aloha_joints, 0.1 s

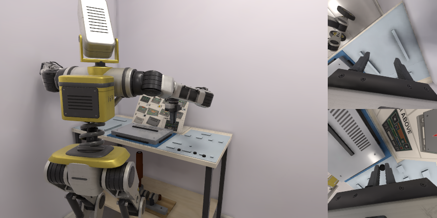R joints 64 53 -66 97 75 -94 -11, 460 -281 95, 0 0 -100, 78 -63 0, 16. L joints 101 45 -112 83 -80 77 -31, 510 272 132, -1 -1 -100, 91 40 -1, 70. Torso joints 366. Base. Camera -740 -379 427, 97 13 -20, 14 -99 3
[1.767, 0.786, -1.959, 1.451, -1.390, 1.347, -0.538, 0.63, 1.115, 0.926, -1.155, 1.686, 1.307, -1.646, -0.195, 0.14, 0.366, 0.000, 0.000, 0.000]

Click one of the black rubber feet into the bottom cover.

[1.767, 0.786, -1.959, 1.451, -1.389, 1.347, -0.537, 0.63, 1.104, 0.861, -1.184, 1.689, 1.274, -1.622, -0.111, 0.08, 0.366, 0.000, 0.000, 0.000]
